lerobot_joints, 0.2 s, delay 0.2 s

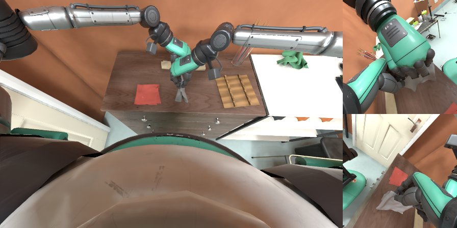R joints 87 41 -100 112 96 -47 -26, 369 -4 321, 1 -3 -100, -2 100 -3, 0, tips 15 35 126, 21 50 125, 4 50 127, -13 48 122, -28 49 109. L joints 88 36 -101 93 114 -45 -45, 453 -1 319, -1 -4 -100, -2 100 -4, 0, tips 14 -35 125, 21 -50 125, 3 -51 125, -13 -47 122, -28 -49 109. Torso joints 355. Base. Head 6 66. Camera 72 -1 720, 38 5 -92, 10 -99 -1
{"right_j1.pos": 87.5, "right_j2.pos": 41.3, "right_j3.pos": -100.4, "right_j4.pos": 112.2, "right_j5.pos": 96.2, "right_j6.pos": -46.6, "right_j7.pos": -26.3, "right_grip.pos": 0, "right_thumb_x.pos": 14.6, "right_thumb_y.pos": 34.7, "right_thumb_z.pos": 125.8, "right_index_x.pos": 20.9, "right_index_y.pos": 49.8, "right_index_z.pos": 125.5, "right_middle_x.pos": 3.9, "right_middle_y.pos": 49.5, "right_middle_z.pos": 126.6, "right_ring_x.pos": -13.1, "right_ring_y.pos": 48.4, "right_ring_z.pos": 122.1, "right_little_x.pos": -28.0, "right_little_y.pos": 49.4, "right_little_z.pos": 109.1, "left_j1.pos": 87.8, "left_j2.pos": 36.1, "left_j3.pos": -101.1, "left_j4.pos": 92.8, "left_j5.pos": 114.1, "left_j6.pos": -45.4, "left_j7.pos": -45.3, "left_grip.pos": 0, "left_thumb_x.pos": 14.1, "left_thumb_y.pos": -35.0, "left_thumb_z.pos": 124.6, "left_index_x.pos": 21.3, "left_index_y.pos": -49.8, "left_index_z.pos": 125.4, "left_middle_x.pos": 3.4, "left_middle_y.pos": -50.7, "left_middle_z.pos": 125.1, "left_ring_x.pos": -12.6, "left_ring_y.pos": -46.9, "left_ring_z.pos": 121.9, "left_little_x.pos": -27.7, "left_little_y.pos": -48.5, "left_little_z.pos": 108.7, "t1.pos": 355.0, "forward.pos": 0.0, "left.pos": 0.0, "turn_left.pos": 0.0, "pan.pos": 5.8, "tilt.pos": 65.8}

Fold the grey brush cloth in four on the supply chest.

{"right_j1.pos": 87.5, "right_j2.pos": 41.6, "right_j3.pos": -100.4, "right_j4.pos": 112.4, "right_j5.pos": 96.3, "right_j6.pos": -46.6, "right_j7.pos": -26.5, "right_grip.pos": 0, "right_thumb_x.pos": 15.8, "right_thumb_y.pos": 50.7, "right_thumb_z.pos": 121.1, "right_index_x.pos": 20.1, "right_index_y.pos": 41.7, "right_index_z.pos": 122.8, "right_middle_x.pos": 4.6, "right_middle_y.pos": 43.7, "right_middle_z.pos": 124.5, "right_ring_x.pos": -12.8, "right_ring_y.pos": 48.0, "right_ring_z.pos": 122.0, "right_little_x.pos": -27.8, "right_little_y.pos": 50.0, "right_little_z.pos": 109.1, "left_j1.pos": 87.8, "left_j2.pos": 35.8, "left_j3.pos": -101.2, "left_j4.pos": 92.6, "left_j5.pos": 114.0, "left_j6.pos": -45.4, "left_j7.pos": -45.1, "left_grip.pos": 0, "left_thumb_x.pos": 16.1, "left_thumb_y.pos": -48.3, "left_thumb_z.pos": 120.6, "left_index_x.pos": 20.6, "left_index_y.pos": -44.5, "left_index_z.pos": 123.0, "left_middle_x.pos": 3.8, "left_middle_y.pos": -47.6, "left_middle_z.pos": 123.5, "left_ring_x.pos": -12.6, "left_ring_y.pos": -46.8, "left_ring_z.pos": 121.9, "left_little_x.pos": -27.5, "left_little_y.pos": -48.4, "left_little_z.pos": 108.7, "t1.pos": 355.0, "forward.pos": 0.0, "left.pos": 86.6, "turn_left.pos": 0.0, "pan.pos": 5.7, "tilt.pos": 65.8}
